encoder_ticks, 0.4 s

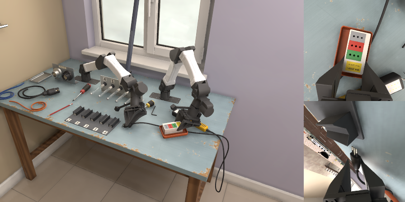R joints 64 64 47 20 122 -37, 443 220 23, 75 33 -57, -65 22 -73, 30. L joints -46 24 103 59 69 79, 363 467 35, 20 -31 -93, -81 -58 1, 50. Camera 1415 703 853, -80 -29 -53, -36 93 3
2771,2777,2588,2281,3432,1628,30,1525,2317,3216,2717,2831,2943,50

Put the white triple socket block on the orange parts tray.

2763,2770,2576,2310,3426,1625,50,1525,2317,3216,2717,2831,2943,40
